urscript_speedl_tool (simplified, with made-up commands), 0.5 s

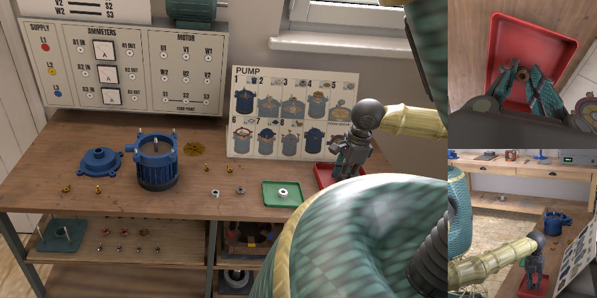R 424 669 747, 0 100 0, -1 0 100, 26. Base. Camera 693, 5 62 79, 100 -7 0

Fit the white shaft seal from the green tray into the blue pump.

speedl(in_tool([0.000, 0.001, -0.004, 0.00, 0.00, 0.00]), a=5)
rq_move(157)
set_base([0.000, 0.000, 0.000])
